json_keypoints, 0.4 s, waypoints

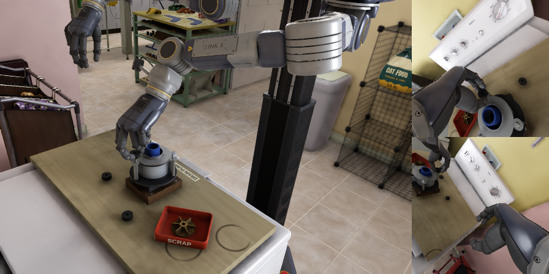R 484 -325 273, 0 0 -100, 88 47 0, 46, tips 15 17 124, 23 77 125, 6 77 125, -10 40 66, -22 39 59. L 555 -1 152, 0 0 -100, -100 -9 0, 17, tips 15 -31 124, 24 -63 125, 6 -63 125, -10 -43 56, -22 -42 51. Base. Camera 913 550 567, -64 -59 -49, -71 70 7
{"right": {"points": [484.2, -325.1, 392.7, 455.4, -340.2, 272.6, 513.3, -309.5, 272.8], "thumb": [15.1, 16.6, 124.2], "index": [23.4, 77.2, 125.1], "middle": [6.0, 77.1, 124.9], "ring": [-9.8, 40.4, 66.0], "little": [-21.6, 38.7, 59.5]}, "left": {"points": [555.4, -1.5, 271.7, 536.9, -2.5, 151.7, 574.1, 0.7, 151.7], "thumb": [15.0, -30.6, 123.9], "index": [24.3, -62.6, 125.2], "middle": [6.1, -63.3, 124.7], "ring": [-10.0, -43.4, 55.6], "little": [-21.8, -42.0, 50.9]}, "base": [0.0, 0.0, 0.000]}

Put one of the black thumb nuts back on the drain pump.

{"right": {"points": [484.2, -325.1, 392.5, 455.2, -340.5, 272.5, 513.5, -309.5, 272.6], "thumb": [15.3, 16.5, 124.2], "index": [23.4, 76.8, 125.5], "middle": [6.0, 77.9, 124.8], "ring": [-9.9, 40.3, 65.5], "little": [-21.4, 38.6, 59.4]}, "left": {"points": [555.8, -0.6, 265.1, 544.5, 1.7, 145.1, 566.9, -3.1, 145.1], "thumb": [15.4, -40.5, 121.6], "index": [22.5, -57.3, 123.3], "middle": [6.0, -58.6, 123.0], "ring": [-10.1, -43.7, 55.4], "little": [-21.1, -41.1, 51.7]}, "base": [0.1, -0.1, 0.000]}
